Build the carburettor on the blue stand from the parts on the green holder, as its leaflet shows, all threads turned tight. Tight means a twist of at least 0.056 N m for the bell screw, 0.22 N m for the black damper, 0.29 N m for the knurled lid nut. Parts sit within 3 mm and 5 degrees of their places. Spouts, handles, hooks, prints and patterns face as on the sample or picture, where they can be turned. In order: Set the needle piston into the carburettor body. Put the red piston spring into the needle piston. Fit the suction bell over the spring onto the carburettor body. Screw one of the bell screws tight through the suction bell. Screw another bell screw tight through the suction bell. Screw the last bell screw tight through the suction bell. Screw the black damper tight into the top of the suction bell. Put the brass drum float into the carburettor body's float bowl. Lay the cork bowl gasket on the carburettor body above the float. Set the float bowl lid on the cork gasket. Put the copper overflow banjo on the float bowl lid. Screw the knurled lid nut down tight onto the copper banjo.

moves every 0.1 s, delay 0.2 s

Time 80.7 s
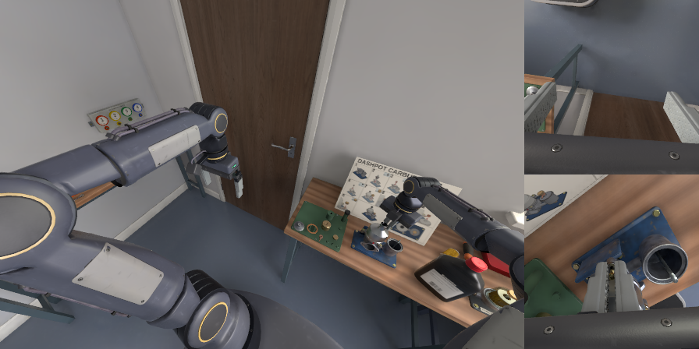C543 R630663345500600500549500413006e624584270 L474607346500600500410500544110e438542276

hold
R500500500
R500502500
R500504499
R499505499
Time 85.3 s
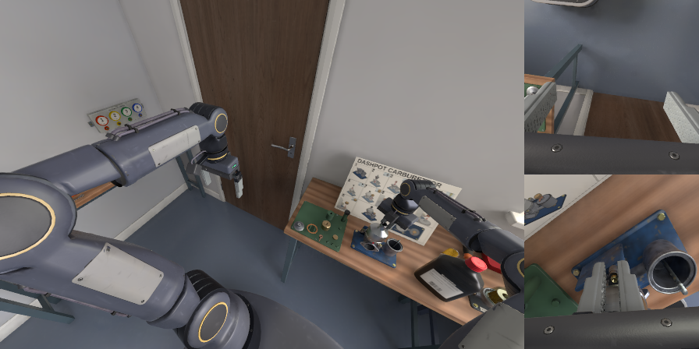C543 R630667346500600500549500413011e624585271 L474607346500600500410500544110e438542276

R509500495
R511500500
R507500506
R498500508
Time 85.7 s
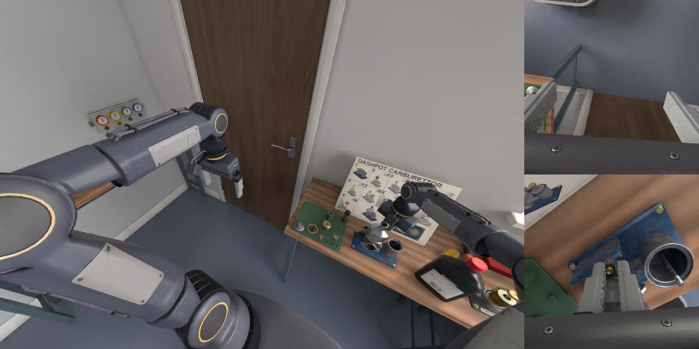C543 R630667344499600501549501413011e625585269 L474607346500600500410500544110e438542276

R490500504
R489499497
R493499492
R502499490
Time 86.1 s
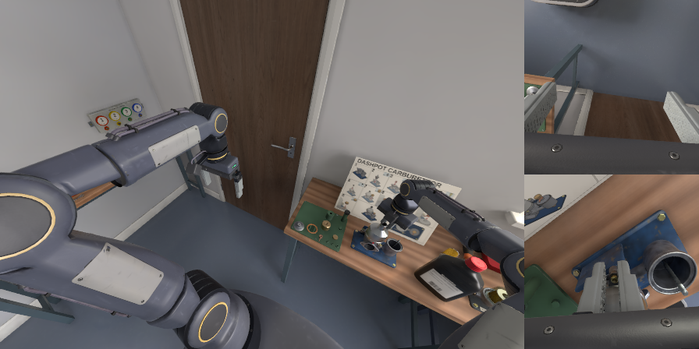C543 R630667346500600500549500413011e623585271 L474607346500600500410500544110e438542276

R509499494
R511499500
R507499506
R498499508
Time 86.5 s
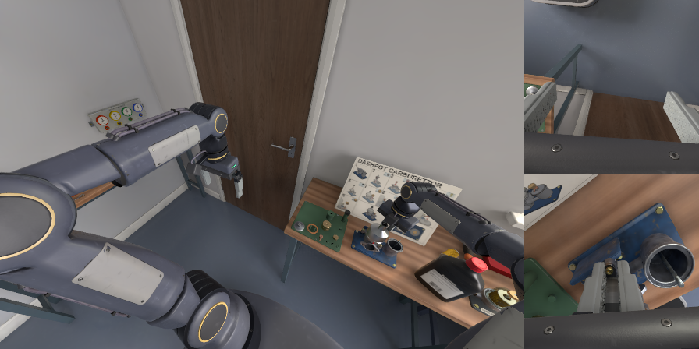C543 R630667344499600501549501413011e625585269 L474607346500600500410500544110e438542276

R490499504
R488499497
R493499492e504498493
R502499490
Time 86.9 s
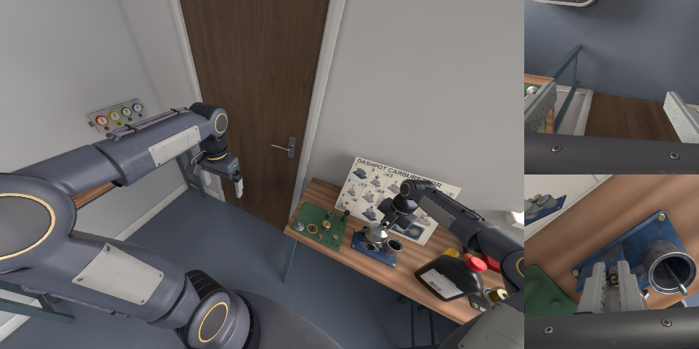C543 R630667346500600500549500413011e623585271 L474607346500600500410500544110e438542276

R510499494
R511499500
R507499506
R498499508
